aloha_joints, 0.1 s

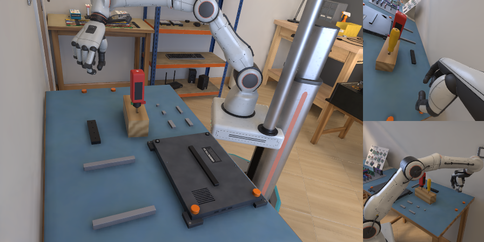R joints -5 37 62 10 93 -115, 699 192 919, -1 1 -100, 8 100 1, 14, tips 24 41 155, 25 91 157, 9 61 105, -14 57 94, -30 55 85. Torso joints 356. Base. Camera 294 1148 1345, 3 -85 -52, -99 -11 13
[-0.084, 0.640, 1.090, 0.179, 1.618, -2.011, 0.10, 0.024, 0.041, 0.155, 0.025, 0.091, 0.157, 0.009, 0.061, 0.105, -0.014, 0.057, 0.094, -0.030, 0.055, 0.085, 0.356, 0.000, 0.000, 0.000]

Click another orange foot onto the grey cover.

[-0.055, 0.771, 0.958, 0.177, 1.617, -2.025, 0.11, 0.024, 0.041, 0.155, 0.024, 0.090, 0.156, 0.009, 0.063, 0.105, -0.014, 0.058, 0.093, -0.030, 0.055, 0.084, 0.356, 0.000, 0.000, 0.000]
